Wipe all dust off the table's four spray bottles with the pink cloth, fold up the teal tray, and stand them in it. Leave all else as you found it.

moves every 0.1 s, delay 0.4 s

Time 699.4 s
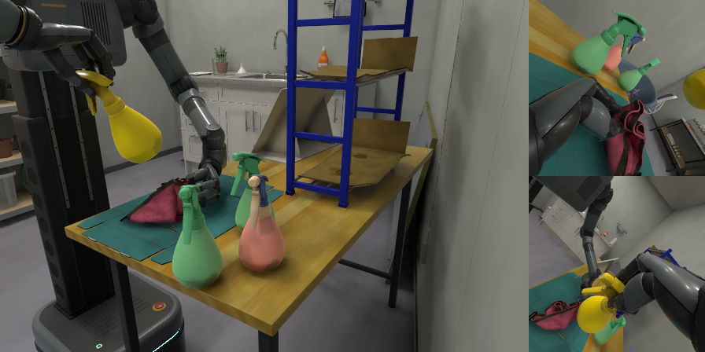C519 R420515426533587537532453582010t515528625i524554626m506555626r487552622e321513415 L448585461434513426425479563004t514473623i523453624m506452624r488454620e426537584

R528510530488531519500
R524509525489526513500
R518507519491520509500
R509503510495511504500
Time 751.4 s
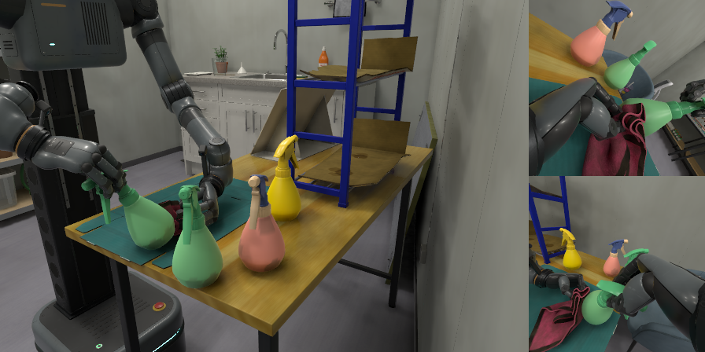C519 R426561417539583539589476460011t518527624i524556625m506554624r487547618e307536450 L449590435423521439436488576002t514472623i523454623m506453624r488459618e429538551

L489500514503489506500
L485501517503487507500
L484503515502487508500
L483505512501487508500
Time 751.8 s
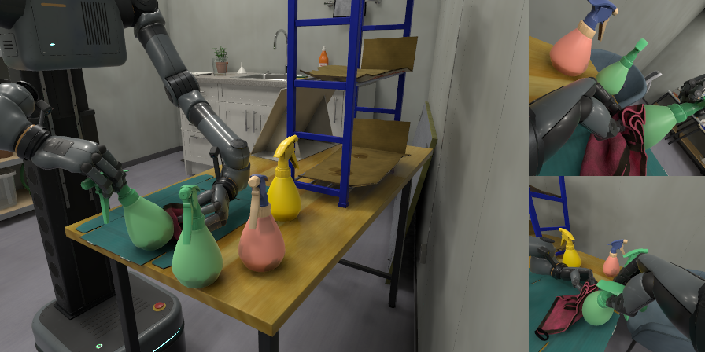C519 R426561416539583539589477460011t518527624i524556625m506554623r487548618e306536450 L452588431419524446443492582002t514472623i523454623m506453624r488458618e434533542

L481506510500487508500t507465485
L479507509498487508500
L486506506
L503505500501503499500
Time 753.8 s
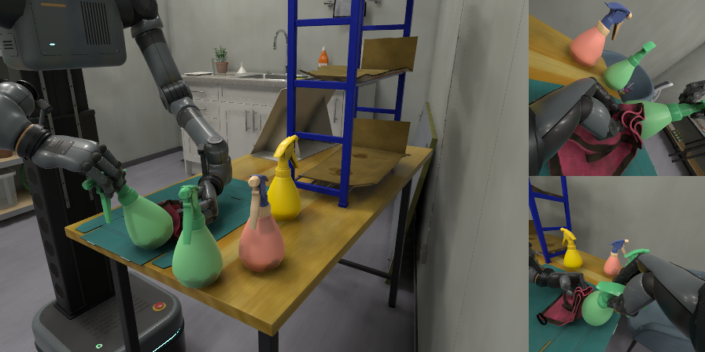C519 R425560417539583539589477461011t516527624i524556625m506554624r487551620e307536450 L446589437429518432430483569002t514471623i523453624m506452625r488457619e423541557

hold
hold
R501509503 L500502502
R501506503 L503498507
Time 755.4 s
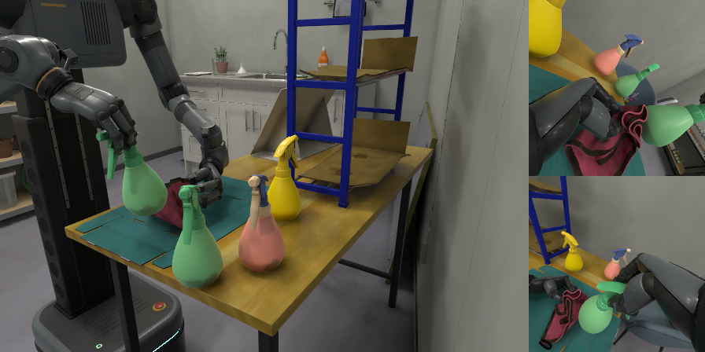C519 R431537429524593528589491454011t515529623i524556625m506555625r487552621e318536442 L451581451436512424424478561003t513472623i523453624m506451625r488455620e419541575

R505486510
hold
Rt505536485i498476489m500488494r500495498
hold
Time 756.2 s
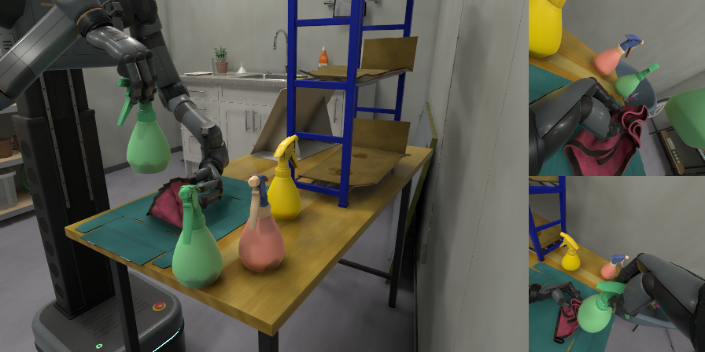C519 R437521439510598517584500447011t515528623i524556626m506555625r487552621e341532433 L451581451436512424424478561003t513472623i523453624m506451625r488455620e419541575

hold
R505524496500503501500 L503492503
R511551492500505501500 L506483506
R513578490500506500500 L509475509
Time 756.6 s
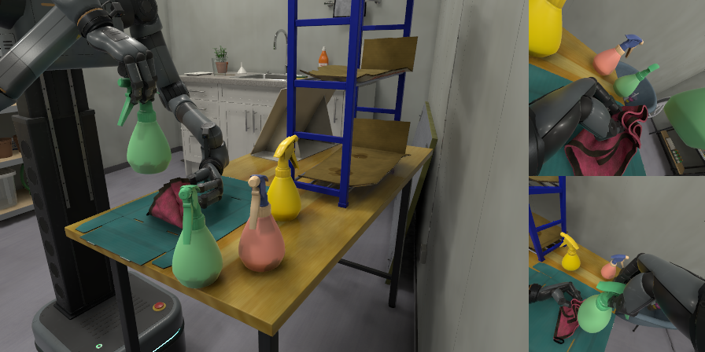C519 R437522440510598517585500447011t515528623i524556626m506555625r487552621e341532433 L451581451436511424424478561003t513472623i523453624m506451625r488455620e419541575

R510588491500505499500 L509472509e513492518
R504565494500503499500 L509478507501502499500e513492513
R498528496502501498500 L507488503501503499500t505479494i499511495m500507496e510495503
R493507493504501495500 L505502498500504498500t505480494i499510495e507499493
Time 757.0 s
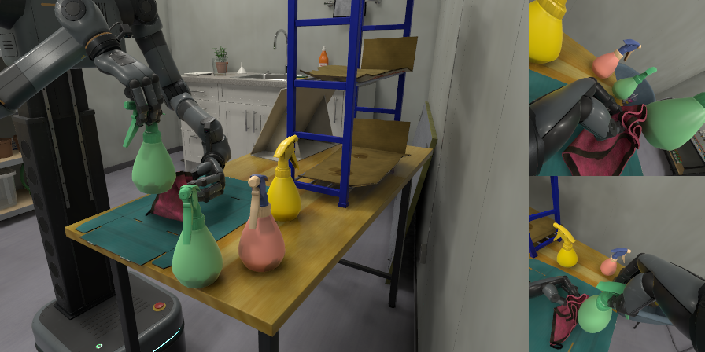C519 R441541436510598516581501442011t515528623i524556626m506555625r487552621e335535437 L453575453436512424424478561003t513472623i523453624m506451625r488455620e421540579

R488503488507501492500 L503516495500505498500t505483495i499509496m500506497
R483502482511500489500 L500527493501505498500
R478503477515500487500 L499532493501504498500t505479493i499511495m500507496
R475505474516500486500 L499530497t505476492i499513494m500508496
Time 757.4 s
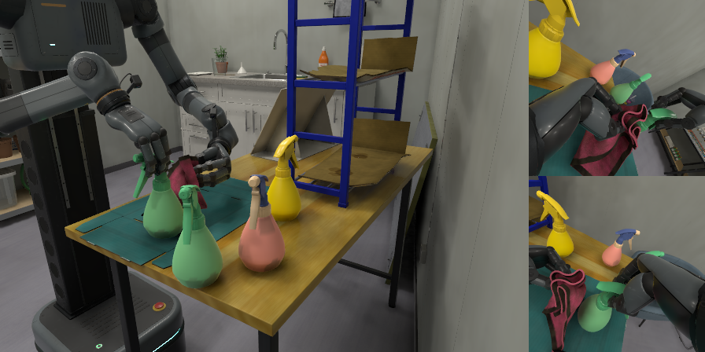C519 R441559434514597519580500439011t515528623i524556626m506555625r487552621e327537441 L457570455433514427426479564003t513472623i523453624m506452625r488455620e426537581

R475508474516501485500 L498523499t506472490i499515493m500509495r500501499
R479509478514501487500 L495514495t507469488i499516491m500510494
R484509483511500490500 L491506491t507466486i499518491m500511494r500502499
R490509489508500493500 L488503488t506472490i499514493m500509495r500500501
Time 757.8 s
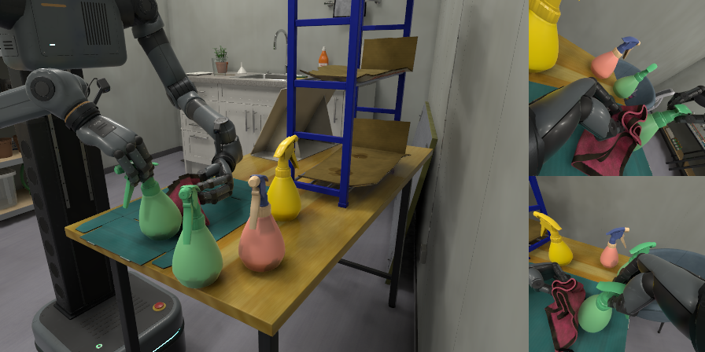C519 R435559426529589535579498439011t515528623i524556626m506555625r487552621e316536443 L457581453430516431429480568003t513472623i523453624m506452625r488455620e426539574

R494509494505501496500 L487503487t505480494i499510495m500507496r500499501
R497507498 L487503488t505483495i499508496m500506497r500498501
R499505501 L488503489
L491503490
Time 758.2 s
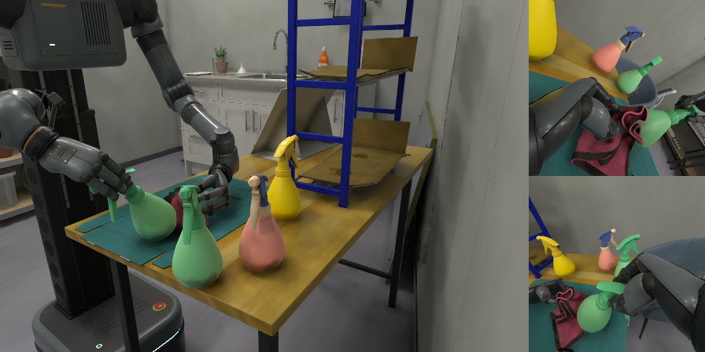C519 R427562418544574551579495439011t515528623i524556626m506555625r487552621e303532443 L454586450430516431429480568002t513471623i523454623m506452625r488457619e425540569

L493502492
L495501495t505481495i499510496
Lt505477493i499512494m500507496
Lt506474492i499514494m500508496r500501499
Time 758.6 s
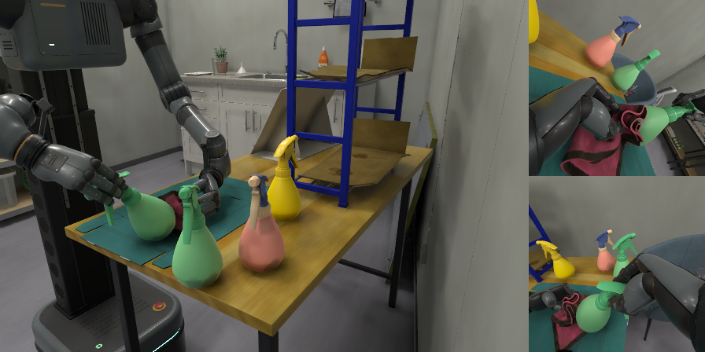C519 R426563417546572552578495438011t515528623i524556626m506555625r487552621e301531443 L448587445430516431429480568003t514472623i523453624m506452625r488455620e423541566

Rm500488493 Lt506470489i499515492m500509495
L496500498t507466486i499518490m500511494r500502499
L491500504t507464485i499519490
L486500511500499501500
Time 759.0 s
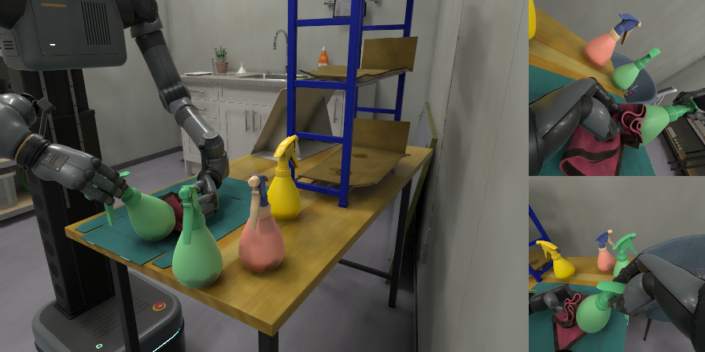C519 R426563417546572552578495438011t515528623i524556626m506555625r487552621e301531443 L448588444430516430429480567002t513472623i523454624m506452624r488455620e422541565

L482501512500496503500
L485501509499494504500
L497501502499498501500
L508501495500504497500t507467487i499517491m500510494
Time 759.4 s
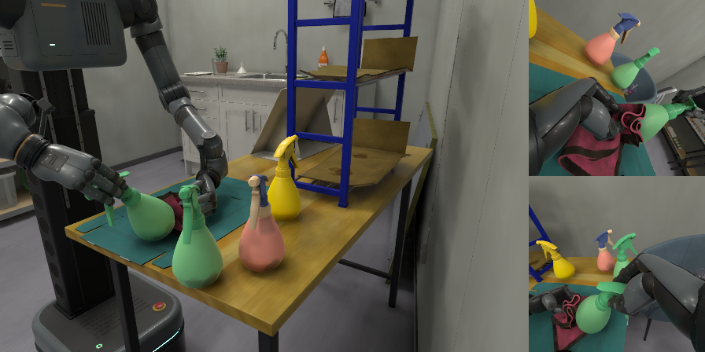C519 R426563416546572552578495438011t515528623i524556626m506555625r487552621e301531443 L445588447430516430428480567002t513472623i523454623m506452625r488457619e420542568

L513501491501508495500t506474492i499513494m500508496r500499501
L512502489500509495500t505481495i499509496m500506497r500498501
L510502487499509495500t505477493i499511495m500507496
L508501486499509495500t506473491i499513494m500508496r500499500
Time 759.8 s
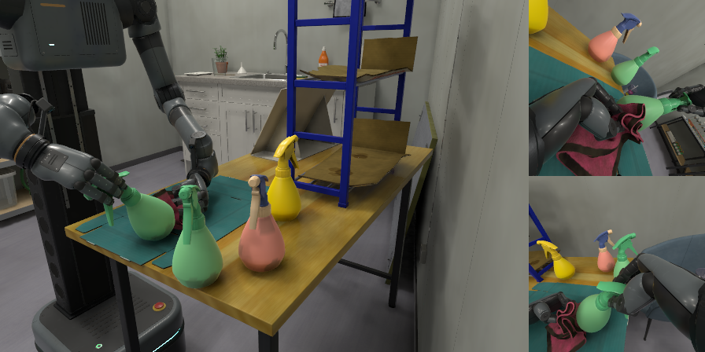C519 R426563417546572552578495438011t515528623i524556626m506555624r487552621e301531443 L443588448432515429427480565002t513472623i523454623m506452625r488457619e418542570

L508501485499509495500t506470489i499515493m500509495
L507500487499507496500t507466487i499516492m500510495r500501500
L498498499500499501500t507463485i499518491m500510494
L488497512502490506500
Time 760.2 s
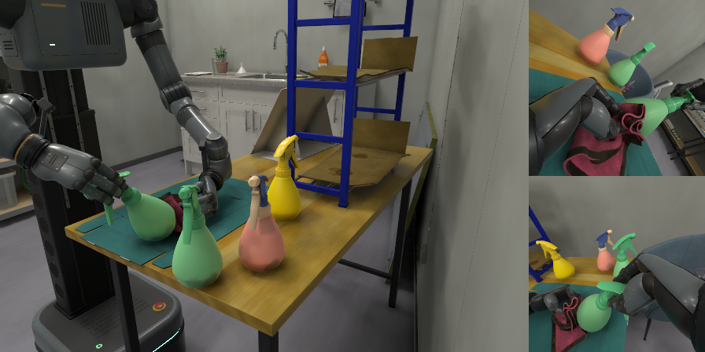C519 R426563417546572552578495438011t516528624i524556626m506555624r487551620e301531443 L447589444425520437434485574002t514473623i523455623m506453625r488456619e423541564

L483497515502488507500
L483498512500489506500
L486500509499490506500
L489502506500492505500
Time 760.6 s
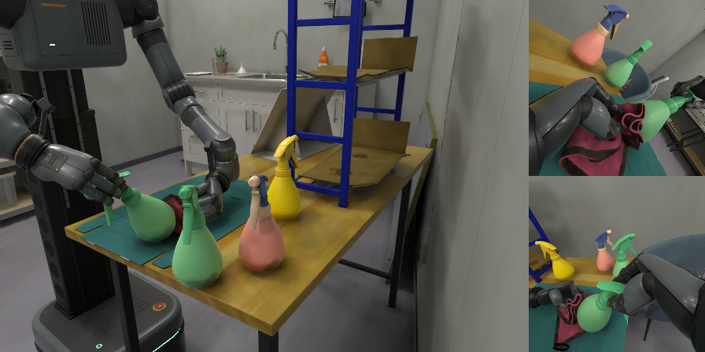C519 R426563416546572552578495437011t516528624i524556626m506555624r487551620e301531443 L448589443423521439436486576002t514472624i523455623m506453625r488457619e427539558

L498502501500499502500t507467486i499517491m500510494r500499500
L507502496500505498500t506474491i499513494m500508495
L513502491500508495500t505481495i499509496m500506497r500498501
L512503489500509495500t505483495i499508496r500498501
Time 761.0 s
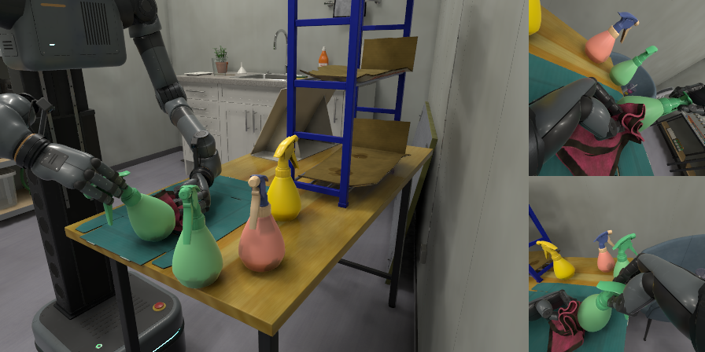C519 R426563417546572552578495438011t516528624i524556626m506555624r487551620e301531443 L442588448432515428427479565002t513472623i523454623m506452625r488457619e418542570

L510502487499509495500t505479493i499510495m500507496
Rt503536485i498476488 L508502486498509495500t505475492i499512494m500508496r500499500
L507501485498509495500t506471490i499514493m500508495
L507501486499507496500t506468488i499516492m500509495r500499500
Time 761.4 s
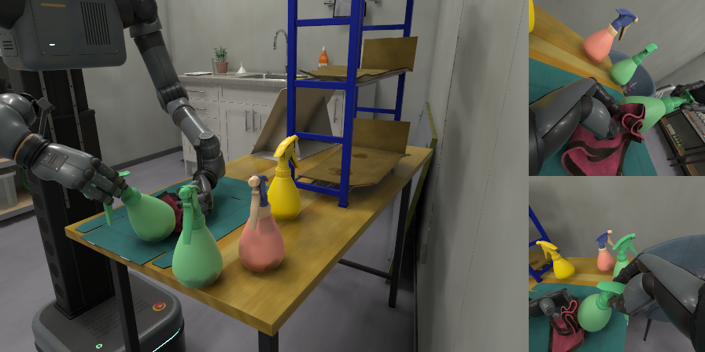C519 R426563417546572552578495438011t516528624i524556626m506555624r487551620e301531443 L445589446428518433431482570003t514472623i523454623m506452625r488456619e420542567

L501500494500501499500t507465486i499517491m500510494r500499500
L495498504501495503500t507463484i499518490r500500501
L490497510502492505500
L488498511502491505500t507464485r500501500
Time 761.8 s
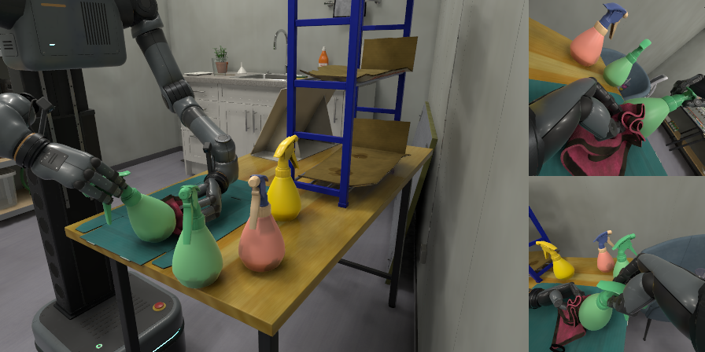C519 R426562417547572552578495437011t516528624i524556626m506554624r487550620e301531443 L448589442421522442439488578002t514473623i523454623m506453624r488457619e427539557

L487499510501491505500
L487501509500491505500
L487503508499491505500
L489502507499492505500
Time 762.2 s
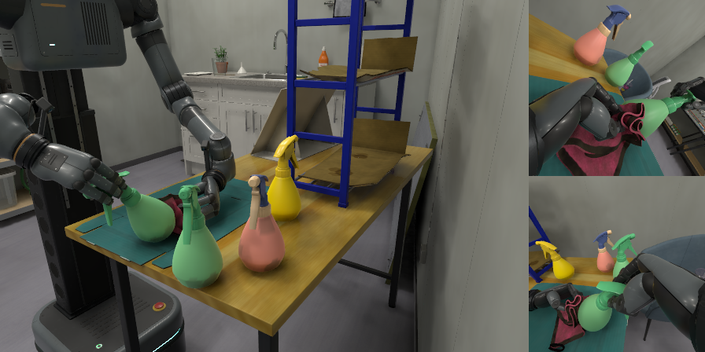C519 R426562416546572552578495438011t515528624i524556625m506555624r487551620e301531443 L446588444426520436433483573002t514472623i523454623m506452624r488457619e424541563

L498501502500499502500t507467487i499517491
L508501495500505497500t506475492i499513494m500508496r500499500
L513501491500508495500t505482495i499509496m500506497r500498501
L514501489500509495500t505483495i499509496
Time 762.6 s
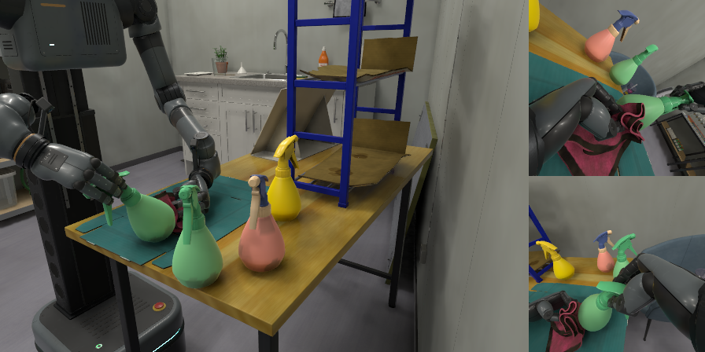C519 R426563416546572552578495438011t515528624i524556625m506555624r487551620e301531443 L441588447433514427426479564002t513471623i523454623m506452625r488457619e415543570

L515501483499512493500r500498501
L512500480498513493500t505478494i499510496m500506497
L502498493500503499500t506474492i499511495m500507496r500499500
L490498509502491505500t506470490i499512494m500507496
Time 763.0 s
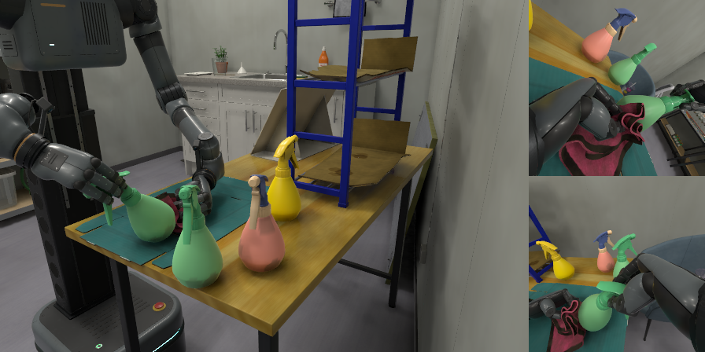C519 R426562416546572552578495438011t515528624i524556625m506555624r487551620e301531443 L444589445428518433431482570003t514472623i523454623m506452625r488457619e419542567

L482499514502487507500t506467488i499515492m500508495r500501499
L483500512500489506500t507465486i499517491m500510494
L486501509500491506500t507464485i499518490
L490502507500492505500t507467486i499517491m500510494
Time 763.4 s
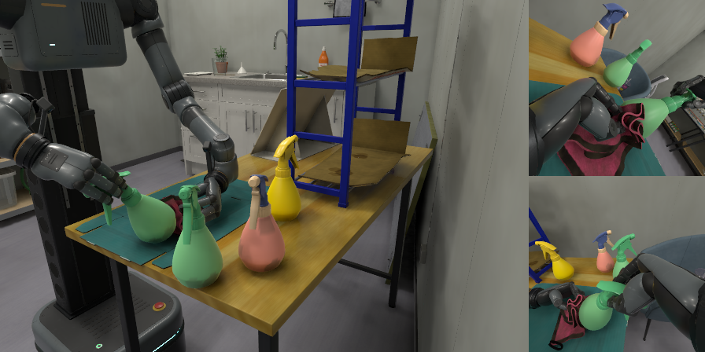C519 R426562416546572552578495437011t516528624i524556625m506554624r487550620e301531443 L448589442423521439436485576003t514473623i523455623m506453624r488456620e427540558

L499502501500498501500t506474491i499513494m500508496r500499501
L507501495500505497500t505482495i499509496m500506497r500498501
L512500491500509496500t505481495
L513501489500509495500t505483495i499508496
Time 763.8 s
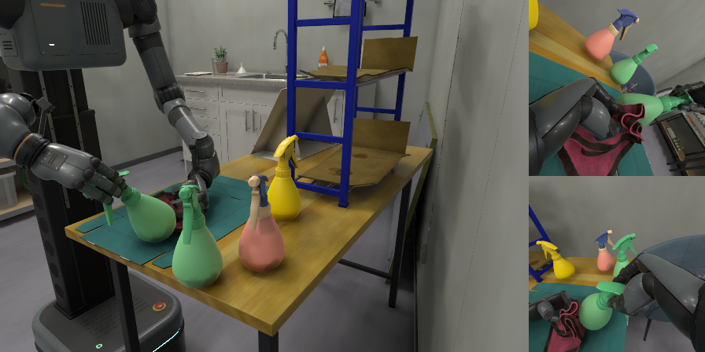C519 R426563416546572552578495438011t515528624i524556625m506555624r487551620e301531443 L441588447433515427426478564002t513471623i523454623m506452625r488456619e415543570

R502505503501499501500 L514502483499512493500t505480494i499509496
L512502480498513493500t505476492i499510495m500507496
L504499490499504498500t506472491i499511495m500507496r500501500
L495498503501495502500t506468489i499512494m500508496
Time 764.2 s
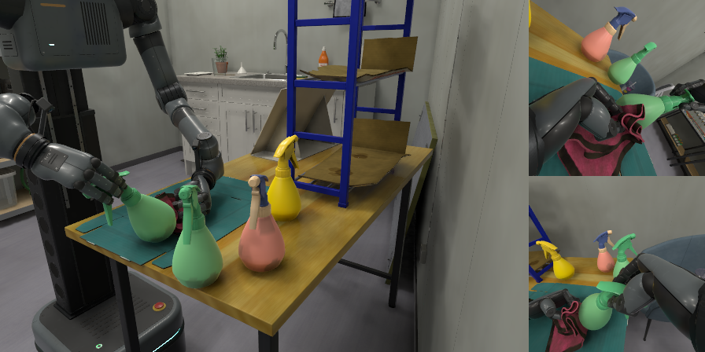C519 R426563416546572552578495438011t515528624i524556625m506554624r487551620e301531443 L444589445427518434432482571003t513473623i523455623m506452625r488455619e421542564

L492498506501495503500t507465487i499514492m500509495
Lt507462485i499517491m500510494r500501499
L498500499500499501500
hold
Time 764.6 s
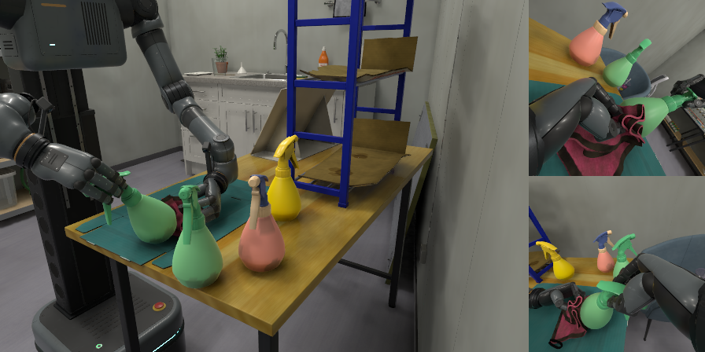C519 R426562416546571552578495438011t516528624i524556625m506554623r487550620e301531443 L447589442424521439436486575002t513474623i523456623m506453624r488456619e425540559

hold
hold
hold
hold
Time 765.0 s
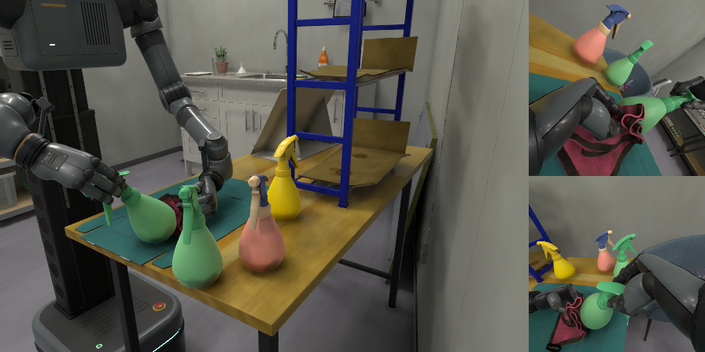C519 R426562416546572552578495438011t516528624i524555625m506554623r487550620e301531443 L446589443425520437435484574002t513472623i523455623m506453625r488457619e424541561

R501503503 L503500501
R500500503500498500500 L506498504
R499500503497493498500 L509498506t507466486i499516491m500510494
R498500504494487495500 L509498507t506474491i499512494m500508496r500499501
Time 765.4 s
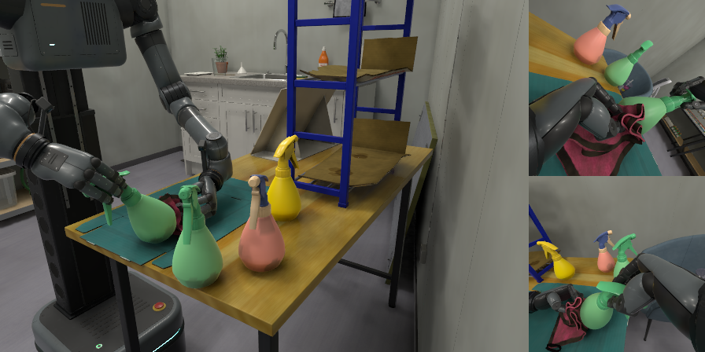C519 R426562416546572552578495438011t516528624i524555625m506554623r487550620e301530443 L446589443425520437434484574002t513472623i523455623m506453625r488457618e424541561

R496500505491479490500e498486480 L508498507t505481495i499508496m500506497r500498501
R493501505489472487500e503489481 L507498508t505483495m500505497r500498501
R493500505488470486500 L502497512500498501500
R494499506487469485500 L496496516500496502500i499509496
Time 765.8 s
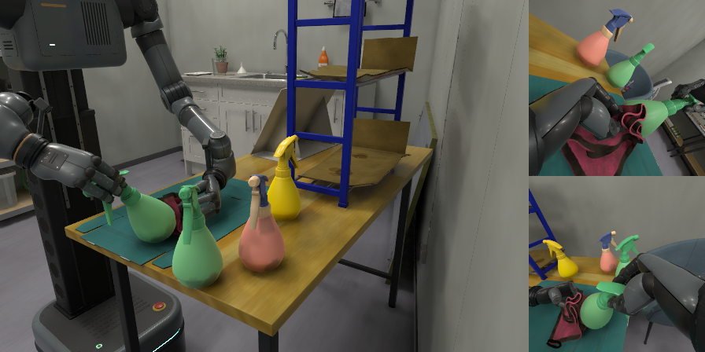C519 R426562417544572553582491444011t515528624i524555625m506554624r487551620e301529441 L449588445425520437434484574002t514472623i523454623m506452625r488457618e424541562

R494498508487468485500 L489496520500494503500
R493498508487469486500 L486495520500494503500
R494499507489474488500 L485498508500496502500t505481495i499510496m500506497
R496500504492481492500 L486501494t505483495i499509496
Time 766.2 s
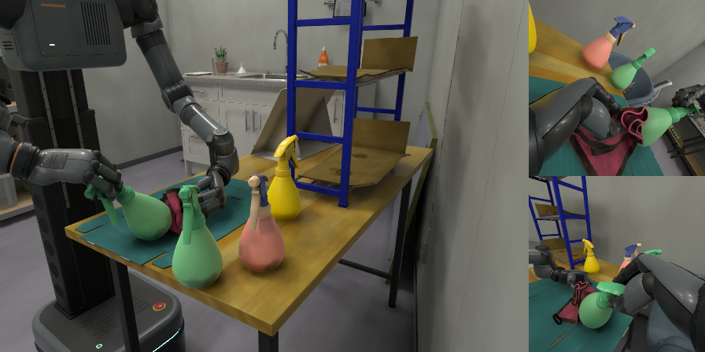C519 R422562420536574557593464489011t515528624i524555625m506554624r487551620e304526434 L450586450426519435432483572003t514472623i523453624m506452625r488455620e423541568

R499503502496490496500 L487503488
R500506502 L489503489
R500507502500499501500 L491502492
L494501494
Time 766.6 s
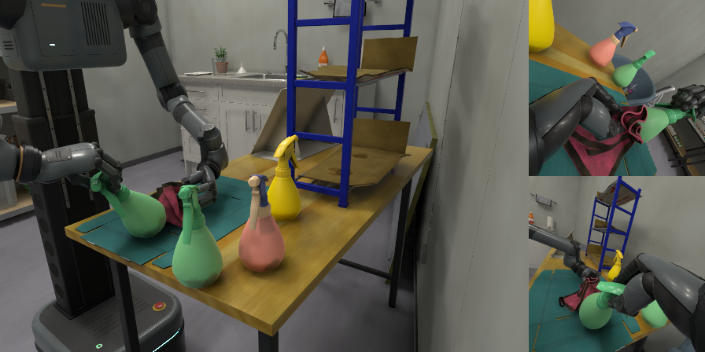C519 R420562423528578556581450529011t515528624i524555625m506554624r487551620e312527430 L444585454430517431429482568003t514472623i523454624m506452625r488455620e417542575

hold
L500501498
L500501499t505480495i499509496
Lt505482495
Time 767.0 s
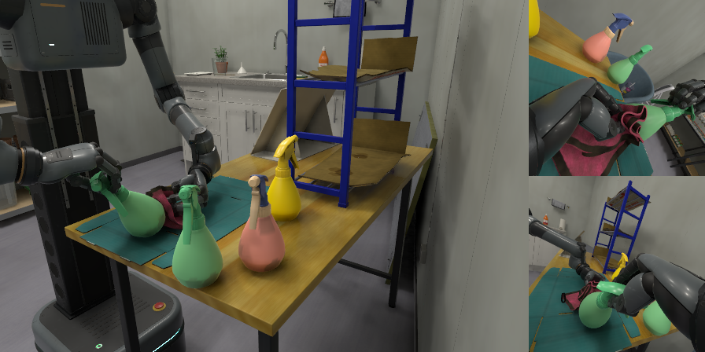C519 R419562422528578556580449532011t515528624i524555625m506554624r487551620e313527430 L440586450430517431429482568003t514472623i523454623m506452625r488455620e416542573

Rm500490495 Lt505479494i499510495m500507497
L497500501500498502500t506475492i499512494m500508496
L490501505499495504500t506472490i499514493m500509495r500501500
L491501505t507469488i499516492m500510495
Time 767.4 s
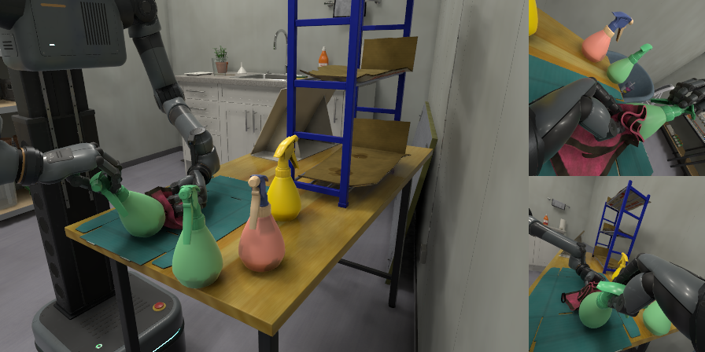C519 R419562422528578556580449532011t515528624i524555625m506554624r487551620e313527430 L440586450430517431429482568003t514472623i523454624m506452625r488455620e416542572

L503501499500503498500t507466486i499518491m500511494r500502499
L514501490500509494500t506471490i499515493m500509495r500501499
R502506502 L516501484500511494500t505479493i499510495m500507496r500499500
L514500482499511494500t505481494i499508496m500506497
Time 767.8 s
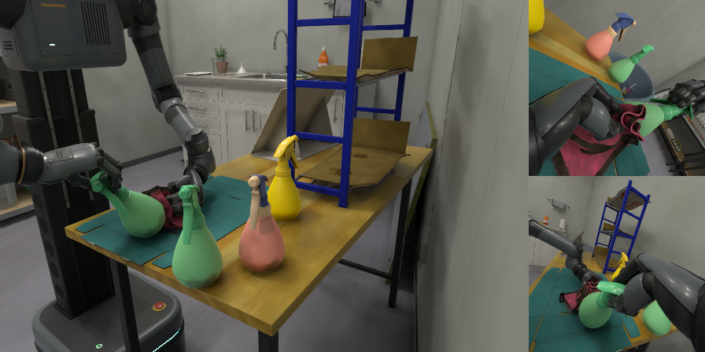C519 R419562422528578557580449532011t515528624i524555625m506555624r487551620e313527430 L437586451432514428426480565002t513472623i523454623m506452625r488455620e412543575

L511500482498511493500t505477493i499510496m500507497
L505499488499507496500t506473491i499512494m500507496
L497498501501498501500t506470489i499515492m500508495r500501500
L489498511502492505500t506466487i499517491m500509494
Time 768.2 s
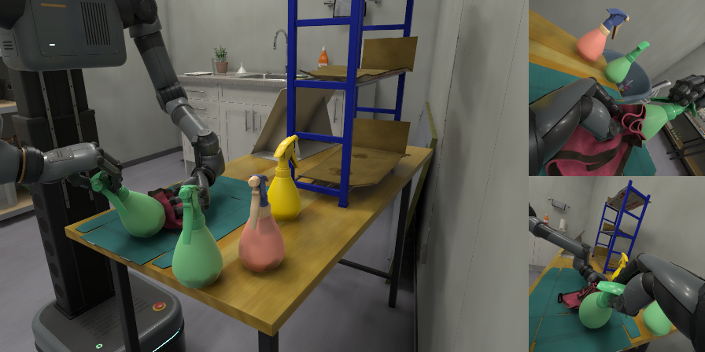C519 R420562422528578556580449532011t515528624i524555625m506554624r487551620e313527430 L443587446424520438435486575003t514473623i523455623m506453624r488455619e421542566

L484499515502489507500t507464485i499518490m500510494r500502499
L482501513501488507500m500511494
L481502511499488507500
L487503506499493505500
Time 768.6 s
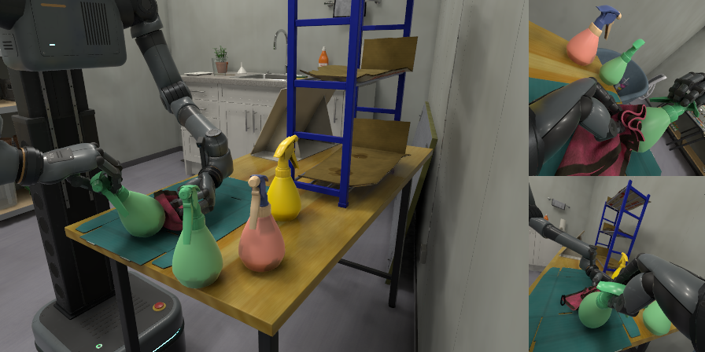C519 R420562422527578557580449532011t514528624i524555625m506555624r487552621e313527430 L443586446424521439436486575002t514472623i523454623m506452624r488456619e422541566

L501502498500501500500
L512502490500508496500
L515502485500511494500
L513501482499512493500
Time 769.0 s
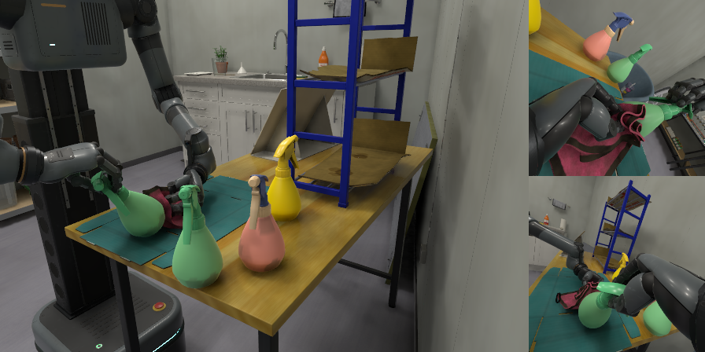C519 R419562422527578556580449532011t514528624i524555625m506555624r487552621e313527430 L437586451432515428427480565002t513471623i523454623m506452625r488457619e412543575

L510500481498511493500
L504499487498507496500
L497497500500498501500
Rt506536485 L489497510502491505500
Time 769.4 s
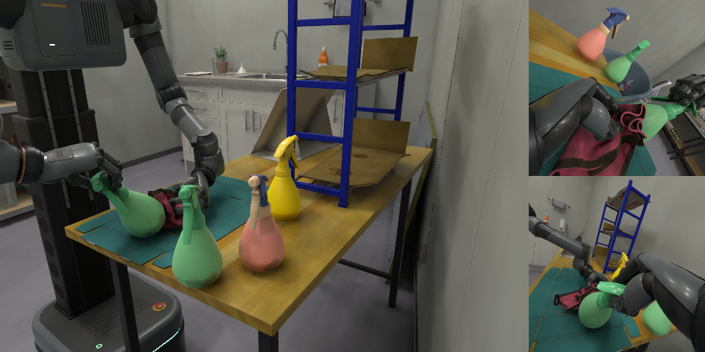C519 R420562422528578556580449532011t514528624i524555625m506555624r487552620e313527430 L443587446424521438435486575002t514472623i523454623m506452624r488457619e421542566

L484499514502489507500
L482501514501489507500
L480503511500488508500
L487503506499492505500
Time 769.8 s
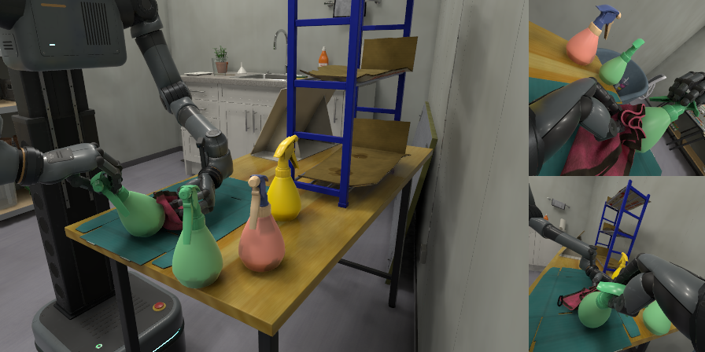C519 R420562422527578556580449532011t514528624i524555625m506555624r487552621e313527430 L443586446424521438435486575002t514471623i523454623m506452624r488457619e421542566

L501501498499501500500
L512499489500509496500
L515499484500511494500
L513500482499511493500
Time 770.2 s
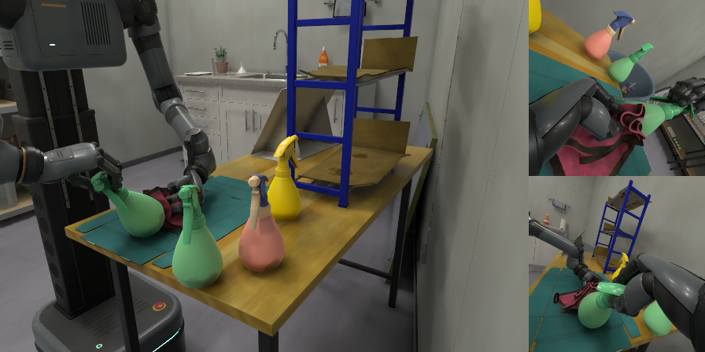C519 R419562422527578556580449532011t514527624i524555625m506555624r487552621e313527430 L437587451432515428426480565002t513471623i523454623m506452625r488457619e412543574

L509500481497511493500
L505498486498508496500
L498498499500499501500
L493499507502494503500
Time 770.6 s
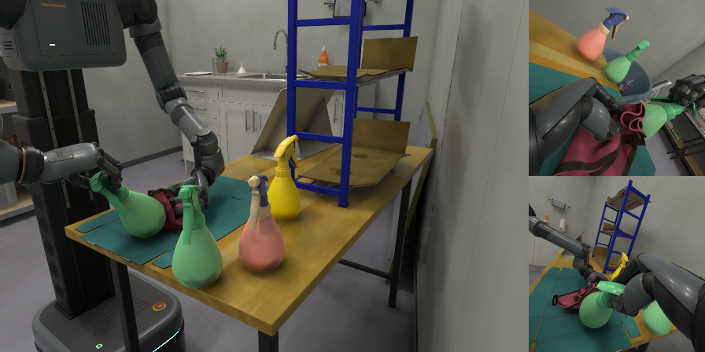C519 R420562422528578556580449532011t516527624i524555625m506554624r487550620e313527430 L442587447425520437434485573002t514472623i523454623m506452624r488457619e418542569

hold
L496500501500498501500
hold
hold
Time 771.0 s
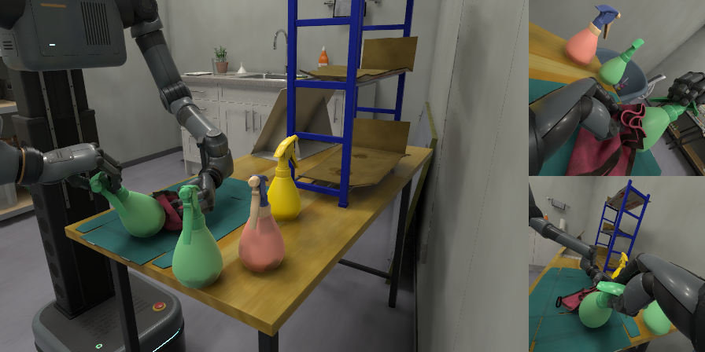C519 R419562422527578556580449532011t515527624i524555625m506554624r487551620e313527430 L443586445423522440437487576002t514471623i523454623m506452624r488457619e422541565

hold
R500502502 L500500502
R500500502499499500500 L504499504
R499499503497493497500 L506498505
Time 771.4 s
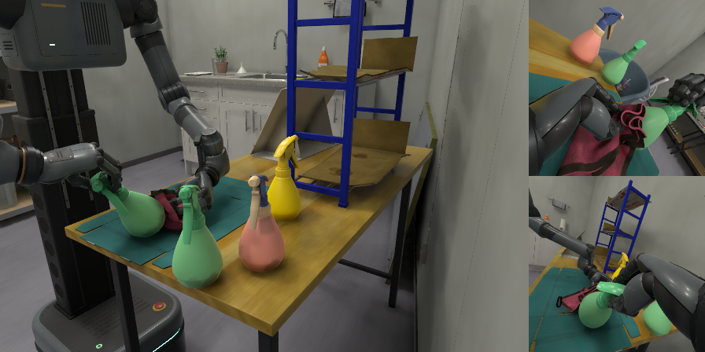C519 R420562422527578556580449532011t515527624i524555625m506554624r487551620e313527430 L443586446424521439436487575002t514471623i523454623m506452624r488457619e421542566

R497499504493485494500 L507498505t506471489i499515492m500509495r500499501
R494499507489476489500 L507498506t505478493i499511495m500507496r500498501
R492499509486469485500 L507498506t504483495i499508496m500506497
R492499510485465484500 L507498506
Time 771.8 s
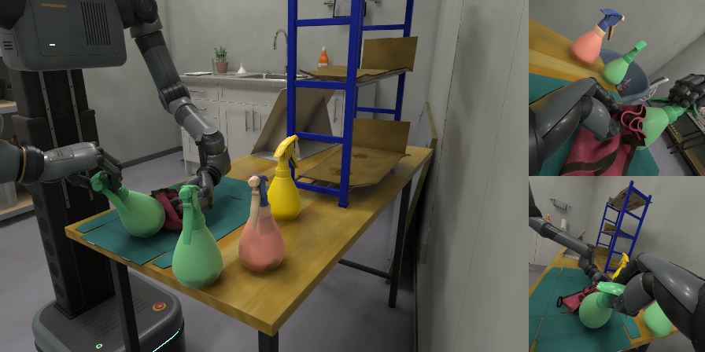C519 R419562423527578556579448534011t515527624i524555625m506554624r487551620e313527430 L444586447424521439436487575002t514471623i523454623m506452625r488457619e422542566

R491499509485464484500 L505499508
R491499509484464484500 L492500517500497502500
R491498510484465484500e514490488 L477501527500494504500
R489498511484465483500e508482482 L468501533500493505500t505481495i499510496
